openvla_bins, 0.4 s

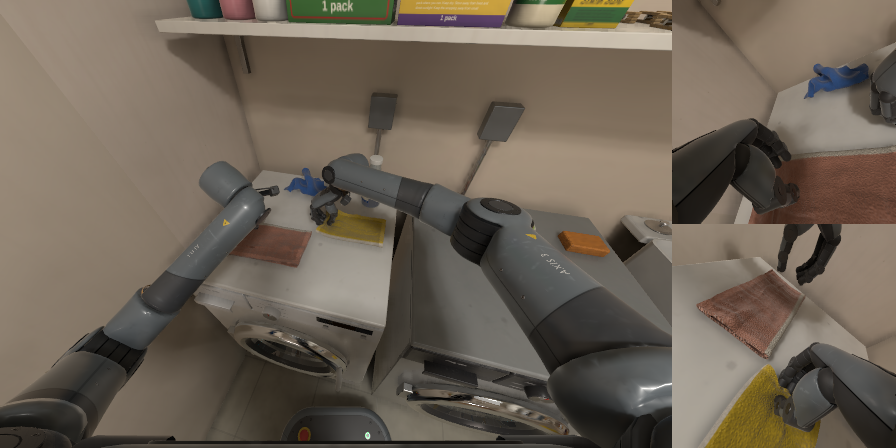R -31 -6 750, 15 72 68, -96 -7 28, 9, tips 18 38 120, 25 62 123, 6 65 123, -14 65 121. L -236 -15 648, 0 70 71, 34 67 -66, 32, tips 16 -23 123, 26 -71 125, 6 -71 124, -15 -71 121. Base. Head 0 46. Camera 1400, 0 -70 -72

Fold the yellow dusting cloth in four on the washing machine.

131 128 128 128 130 126 0 128 133 126 127 124 127 128 124 127 128 124 128 128 128 128 128 128 128 83 128 128 128 128 128 128 128 128 128 128 128 128 128 128 128 128 128
